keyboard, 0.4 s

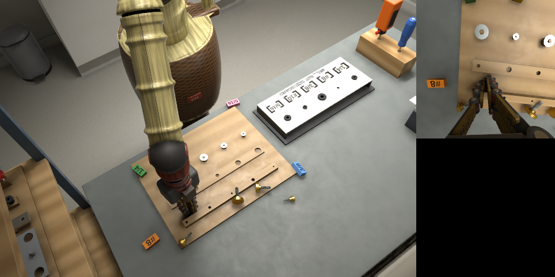R -139 860 380, 0 100 0, 74 0 67, 5. Base. Camera 891, -8 81 58, 100 9 0

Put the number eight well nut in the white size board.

> z22
